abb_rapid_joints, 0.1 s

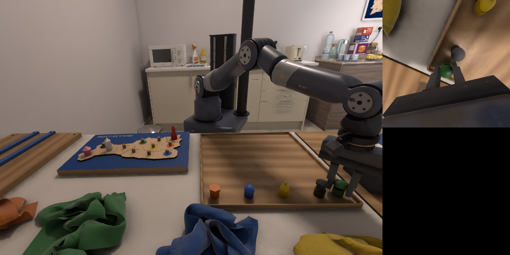R joints -53 69 29 0 82 72, 452 531 831, 0 0 -100, -32 -95 0, 29. Torso joints 421. Base. Camera 944 394 1170, -80 -45 -40, -47 88 -4
MoveAbsJ [-53.5,69.3,28.8,0.1,82.0,72.0], vmax, fine, tool0;
g_MoveTo 28.9;
Set_torso [421.0];
Set_base [0.0,0.0,0.0];

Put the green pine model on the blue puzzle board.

MoveAbsJ [-53.5,69.1,28.8,0.1,82.3,72.0], vmax, fine, tool0;
g_MoveTo 0.0;
